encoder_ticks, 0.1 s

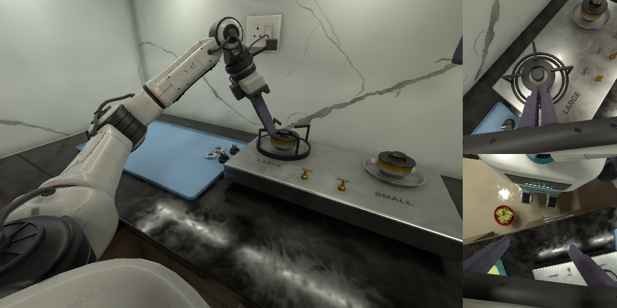R joints 159 -4 -110 52 -20 115 -120, 304 27 353, 0 0 -100, 0 100 0, 128. L joints 90 69 -55 82 -90 96 -10, 537 452 136, 45 -18 -87, -38 -92 0, 6. Torso joints 217. Base. Head 54 29. Camera 124 73 353, 52 71 -48, 81 -59 0
3859,1997,793,2636,1821,3358,682,128,3071,2838,1426,2981,1023,3143,1937,6,217,0,0,2048,2659,2375

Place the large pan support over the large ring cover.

3859,1997,793,2635,1821,3358,682,128,3073,2834,1424,2978,1019,3148,1937,28,217,0,0,2048,2658,2375
